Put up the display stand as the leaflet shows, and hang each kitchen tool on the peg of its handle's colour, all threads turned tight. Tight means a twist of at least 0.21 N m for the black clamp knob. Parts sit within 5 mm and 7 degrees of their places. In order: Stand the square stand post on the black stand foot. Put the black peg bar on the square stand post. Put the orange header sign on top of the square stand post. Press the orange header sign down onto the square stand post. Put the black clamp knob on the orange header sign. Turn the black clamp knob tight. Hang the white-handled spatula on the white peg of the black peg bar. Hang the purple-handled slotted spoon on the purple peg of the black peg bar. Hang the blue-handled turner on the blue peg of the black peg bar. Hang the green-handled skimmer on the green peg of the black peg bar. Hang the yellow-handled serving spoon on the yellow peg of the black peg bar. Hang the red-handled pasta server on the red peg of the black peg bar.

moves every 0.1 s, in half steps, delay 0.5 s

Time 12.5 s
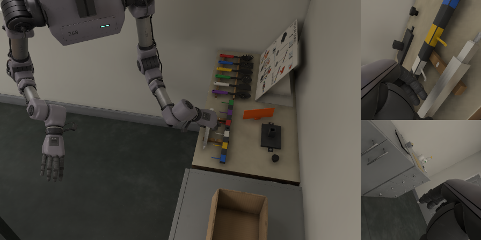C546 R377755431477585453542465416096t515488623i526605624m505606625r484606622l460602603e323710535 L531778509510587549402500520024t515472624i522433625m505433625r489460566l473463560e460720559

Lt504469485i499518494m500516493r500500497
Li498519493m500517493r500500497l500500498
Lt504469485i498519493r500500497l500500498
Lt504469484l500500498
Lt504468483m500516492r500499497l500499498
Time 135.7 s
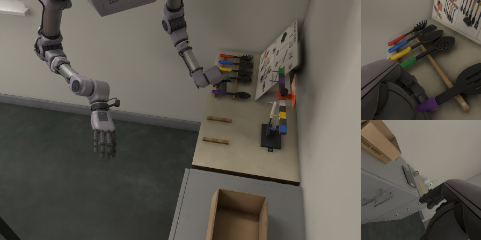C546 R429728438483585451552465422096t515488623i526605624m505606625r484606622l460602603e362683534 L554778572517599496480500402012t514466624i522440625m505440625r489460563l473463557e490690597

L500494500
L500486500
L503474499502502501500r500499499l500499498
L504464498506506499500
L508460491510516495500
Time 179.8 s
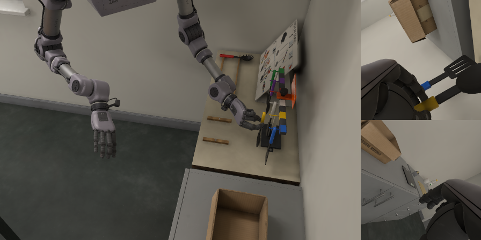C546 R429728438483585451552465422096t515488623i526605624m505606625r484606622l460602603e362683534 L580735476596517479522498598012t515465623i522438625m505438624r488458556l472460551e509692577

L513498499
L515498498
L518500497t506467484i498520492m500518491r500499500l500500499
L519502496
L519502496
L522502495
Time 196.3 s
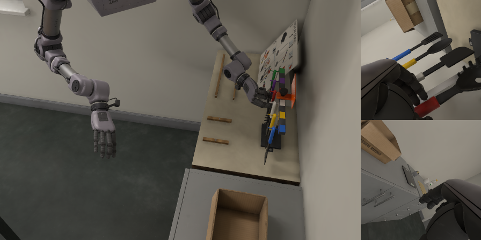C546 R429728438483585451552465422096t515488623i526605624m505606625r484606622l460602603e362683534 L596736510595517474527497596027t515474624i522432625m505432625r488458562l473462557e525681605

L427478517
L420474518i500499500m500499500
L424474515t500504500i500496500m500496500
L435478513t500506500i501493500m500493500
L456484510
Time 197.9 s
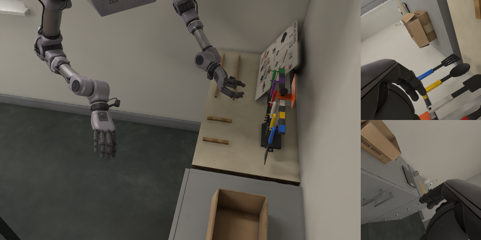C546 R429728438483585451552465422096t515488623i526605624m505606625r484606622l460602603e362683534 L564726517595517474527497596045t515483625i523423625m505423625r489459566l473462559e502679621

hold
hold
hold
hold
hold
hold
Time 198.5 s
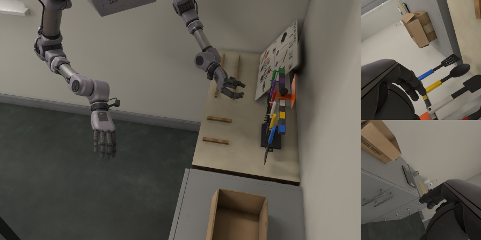C546 R429728438483585451552465422096t515488623i526605624m505606625r484606622l460602603e362683534 L564726517595517474527497596045t515483625i523423625m505423625r489459566l473462559e502679620

hold
hold
hold
hold
hold
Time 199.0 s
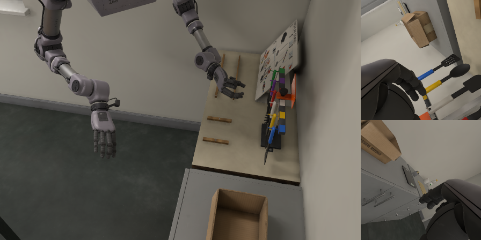C546 R429728438483585451552465422096t515488623i526605624m505606625r484606622l460602603e362683534 L564726517595517474527497596045t515483625i523423625m505423625r489459566l473462559e502679620

done
